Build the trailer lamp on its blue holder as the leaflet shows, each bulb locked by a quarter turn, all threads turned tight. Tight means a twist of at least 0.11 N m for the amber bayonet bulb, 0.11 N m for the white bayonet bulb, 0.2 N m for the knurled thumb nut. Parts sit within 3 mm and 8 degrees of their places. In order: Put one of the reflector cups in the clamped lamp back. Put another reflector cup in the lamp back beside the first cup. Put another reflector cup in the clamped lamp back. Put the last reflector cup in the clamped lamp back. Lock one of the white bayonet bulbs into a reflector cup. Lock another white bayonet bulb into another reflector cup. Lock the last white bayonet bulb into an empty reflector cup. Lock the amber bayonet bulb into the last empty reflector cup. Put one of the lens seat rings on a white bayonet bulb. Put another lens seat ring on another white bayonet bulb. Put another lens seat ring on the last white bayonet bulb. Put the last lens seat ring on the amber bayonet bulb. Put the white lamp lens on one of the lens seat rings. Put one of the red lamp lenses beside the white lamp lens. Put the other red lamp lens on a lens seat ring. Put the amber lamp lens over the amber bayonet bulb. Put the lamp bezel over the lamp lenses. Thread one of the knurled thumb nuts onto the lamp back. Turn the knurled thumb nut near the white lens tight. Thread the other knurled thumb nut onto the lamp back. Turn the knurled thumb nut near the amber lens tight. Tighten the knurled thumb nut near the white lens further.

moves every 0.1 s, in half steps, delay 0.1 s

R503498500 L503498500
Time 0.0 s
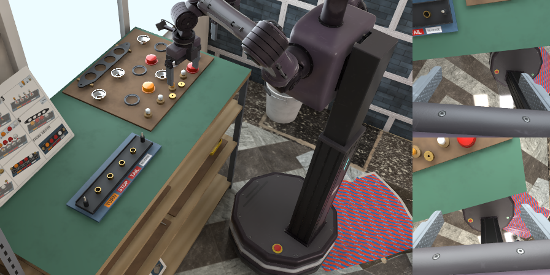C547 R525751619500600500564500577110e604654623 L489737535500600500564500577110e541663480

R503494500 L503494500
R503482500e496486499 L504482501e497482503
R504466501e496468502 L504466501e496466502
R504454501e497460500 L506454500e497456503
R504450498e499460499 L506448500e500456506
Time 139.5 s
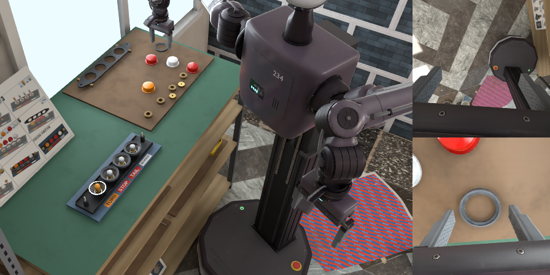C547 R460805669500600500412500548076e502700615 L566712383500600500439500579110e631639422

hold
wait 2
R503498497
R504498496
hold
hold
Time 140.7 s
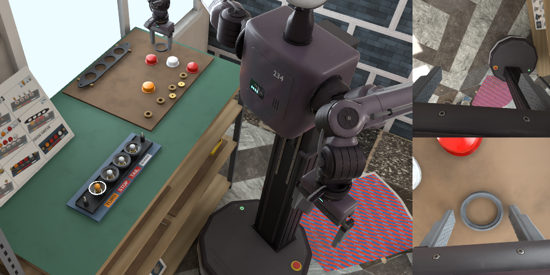C547 R460807669500600500412500548076e502701615 L566712383500600500439500579110e631639422

hold
R503500500
R503498500500500500479
hold
hold
hold
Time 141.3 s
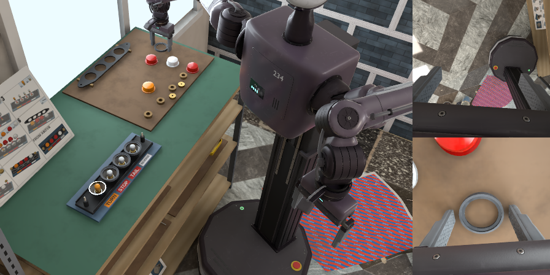C547 R460809669500600500412500548076e501702615 L566712383500600500439500579110e631639422

hold
hold
hold
hold
R504486498
R503470497
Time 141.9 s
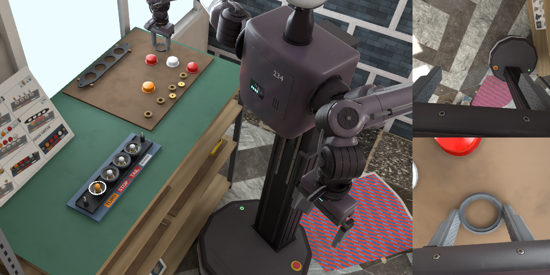C547 R460809669500600500412500548061e501702615 L566712383500600500439500579110e631639422

R503448494
R502434483
R493446445
R485468403500500500500e560476514
R478484381e554492511
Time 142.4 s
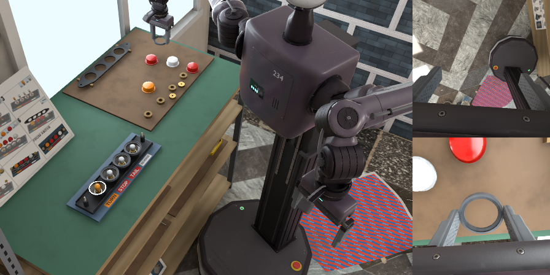C547 R460796663500600500412500548061e510693618 L566712383500600500439500579110e631639422

R476494374501500499500e533502505
R476498371
R477498372501500499500
R477498372
R477498372501500499500
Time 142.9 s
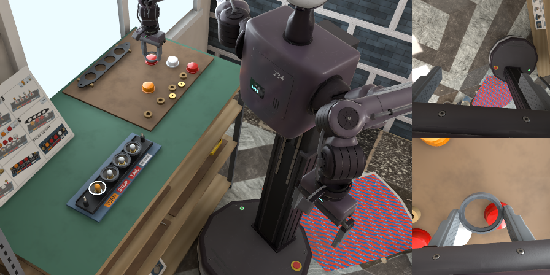C547 R453794629501600502412500548061e518692619 L566712383500600500439500579110e631638421

R479496374e464514495
R479496374501500499500e453518490
R479496374e437512487
R479496374501500499500e425506479
R479498374501500499500e418510469
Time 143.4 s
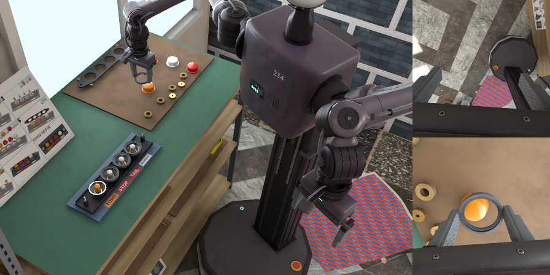C547 R446793593502600504412500548061e506695617 L566712383500600500439500579110e631638421

R479498374501500499500
R477496375503500500500
R477496375504500498500
R479496374
R479496374501500499500
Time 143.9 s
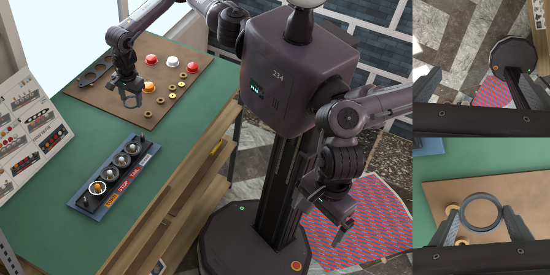C547 R440793561503600507412499548061e481697604 L566712383500600500439500579110e632638422

R479496377501498499500
R477496375501498499500e422496395
R479496374501500499500e430492384
R477496372e442482373 Le496498496
R479498374501500499500e454472365
